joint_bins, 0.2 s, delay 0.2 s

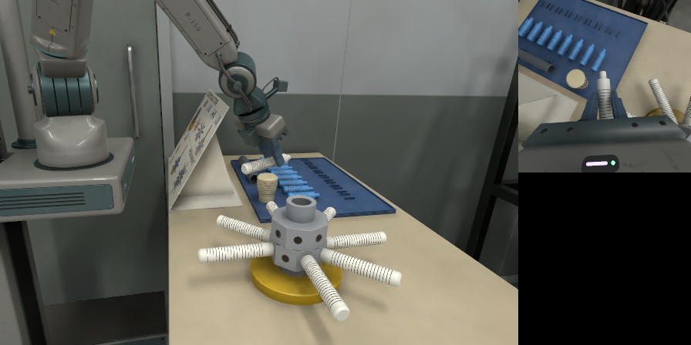R joints 73 36 56 128 -13 12 -45, 507 -117 158, 45 26 -85, 50 -87 0, 22. Torso joints 608. Base. Camera 274 -850 391, 25 91 -33, 97 -25 4

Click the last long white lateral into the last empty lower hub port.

161 140 138 122 121 151 102 0 128 128 128 128
